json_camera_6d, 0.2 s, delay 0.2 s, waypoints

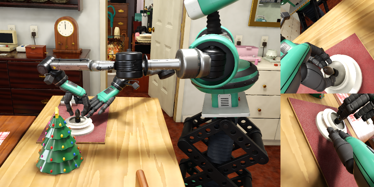R -160 103 1224, -13 92 37, -78 14 -61, 30, tips 56 104 74, 27 143 97, 4 154 100, -18 145 97, -40 123 85. L -258 78 1096, -4 94 35, -99 2 -16, 29, tips 15 -25 124, 23 -69 126, 6 -69 126, -10 -40 66, -21 -39 60. Base. Camera 545, 4 -94 -34
{"right": {"position": [-0.160, 0.103, 1.224], "rotation": [0.611, 0.371, -0.699, -0.780, 0.136, -0.610], "gripper": 0.030, "thumb": [0.056, 0.104, 0.074], "index": [0.027, 0.143, 0.097], "middle": [0.004, 0.154, 0.100], "ring": [-0.018, 0.145, 0.097], "little": [-0.040, 0.123, 0.085]}, "left": {"position": [-0.258, 0.078, 1.096], "rotation": [0.152, 0.351, -0.924, -0.988, 0.017, -0.156], "gripper": 0.029, "thumb": [0.015, -0.025, 0.124], "index": [0.023, -0.069, 0.126], "middle": [0.006, -0.069, 0.126], "ring": [-0.010, -0.040, 0.066], "little": [-0.021, -0.039, 0.060]}, "base": [0.000, 0.000, 0.000]}

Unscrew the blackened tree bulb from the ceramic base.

{"right": {"position": [-0.158, 0.111, 1.230], "rotation": [0.615, 0.364, -0.699, -0.784, 0.189, -0.592], "gripper": 0.015, "thumb": [0.055, 0.104, 0.074], "index": [0.026, 0.142, 0.098], "middle": [0.008, 0.137, 0.117], "ring": [-0.018, 0.145, 0.097], "little": [-0.040, 0.123, 0.084]}, "left": {"position": [-0.258, 0.078, 1.096], "rotation": [0.151, 0.350, -0.924, -0.988, 0.018, -0.155], "gripper": 0.020, "thumb": [0.015, -0.030, 0.124], "index": [0.023, -0.062, 0.125], "middle": [0.006, -0.063, 0.125], "ring": [-0.010, -0.040, 0.066], "little": [-0.021, -0.039, 0.060]}, "base": [0.000, 0.000, 0.001]}
